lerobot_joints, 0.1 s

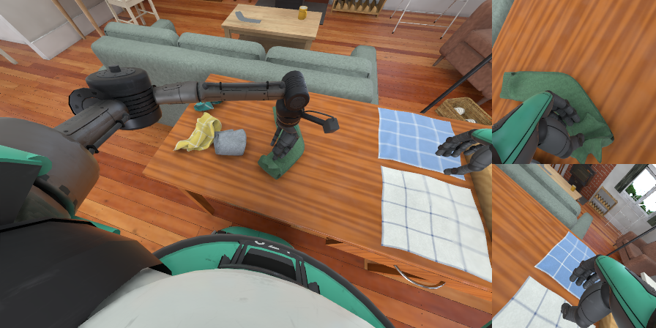R joints -22 66 28 119 59 -62 18, 445 -414 896, 1 0 -100, 100 0 1, 40, tips 15 19 124, 21 74 125, 4 74 125, -12 75 121, -28 77 109. L joints 77 23 -87 95 69 -85 43, 408 1 820, -49 28 -83, -72 41 56, 20, tips 15 -29 124, 21 -64 125, 4 -65 125, -13 -66 123, -29 -66 110. Torso joints 245. Base. Head 15 55. Camera 120 19 1277, 45 15 -88, 26 -97 -3
{"right_j1.pos": -21.5, "right_j2.pos": 65.8, "right_j3.pos": 27.9, "right_j4.pos": 119.1, "right_j5.pos": 58.9, "right_j6.pos": -61.8, "right_j7.pos": 18.5, "right_grip.pos": 42, "right_thumb_x.pos": 15.3, "right_thumb_y.pos": 19.2, "right_thumb_z.pos": 123.7, "right_index_x.pos": 20.8, "right_index_y.pos": 73.9, "right_index_z.pos": 125.1, "right_middle_x.pos": 4.2, "right_middle_y.pos": 74.3, "right_middle_z.pos": 124.7, "right_ring_x.pos": -12.3, "right_ring_y.pos": 74.8, "right_ring_z.pos": 121.3, "right_little_x.pos": -28.0, "right_little_y.pos": 76.6, "right_little_z.pos": 109.5, "left_j1.pos": 76.9, "left_j2.pos": 22.7, "left_j3.pos": -86.9, "left_j4.pos": 95.3, "left_j5.pos": 69.0, "left_j6.pos": -84.8, "left_j7.pos": 43.2, "left_grip.pos": 21, "left_thumb_x.pos": 15.0, "left_thumb_y.pos": -29.3, "left_thumb_z.pos": 124.0, "left_index_x.pos": 20.7, "left_index_y.pos": -63.7, "left_index_z.pos": 125.1, "left_middle_x.pos": 3.9, "left_middle_y.pos": -65.1, "left_middle_z.pos": 125.0, "left_ring_x.pos": -12.9, "left_ring_y.pos": -66.2, "left_ring_z.pos": 122.9, "left_little_x.pos": -28.7, "left_little_y.pos": -66.4, "left_little_z.pos": 109.7, "t1.pos": 244.5, "forward.pos": 0.0, "left.pos": 0.0, "turn_left.pos": 0.0, "pan.pos": 14.9, "tilt.pos": 55.1}

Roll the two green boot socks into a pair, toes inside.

{"right_j1.pos": -21.5, "right_j2.pos": 65.8, "right_j3.pos": 28.1, "right_j4.pos": 119.2, "right_j5.pos": 58.9, "right_j6.pos": -61.9, "right_j7.pos": 18.5, "right_grip.pos": 41, "right_thumb_x.pos": 15.4, "right_thumb_y.pos": 19.2, "right_thumb_z.pos": 123.7, "right_index_x.pos": 20.8, "right_index_y.pos": 73.7, "right_index_z.pos": 125.1, "right_middle_x.pos": 4.2, "right_middle_y.pos": 74.3, "right_middle_z.pos": 124.7, "right_ring_x.pos": -12.3, "right_ring_y.pos": 74.9, "right_ring_z.pos": 121.3, "right_little_x.pos": -27.9, "right_little_y.pos": 76.5, "right_little_z.pos": 109.3, "left_j1.pos": 76.6, "left_j2.pos": 26.6, "left_j3.pos": -87.2, "left_j4.pos": 101.7, "left_j5.pos": 63.7, "left_j6.pos": -79.9, "left_j7.pos": 46.5, "left_grip.pos": 29, "left_thumb_x.pos": 15.0, "left_thumb_y.pos": -25.7, "left_thumb_z.pos": 123.9, "left_index_x.pos": 20.7, "left_index_y.pos": -67.9, "left_index_z.pos": 125.1, "left_middle_x.pos": 4.0, "left_middle_y.pos": -67.7, "left_middle_z.pos": 125.2, "left_ring_x.pos": -12.9, "left_ring_y.pos": -67.4, "left_ring_z.pos": 121.8, "left_little_x.pos": -27.0, "left_little_y.pos": -69.7, "left_little_z.pos": 108.8, "t1.pos": 243.9, "forward.pos": 0.0, "left.pos": 0.0, "turn_left.pos": 0.0, "pan.pos": 14.9, "tilt.pos": 55.1}
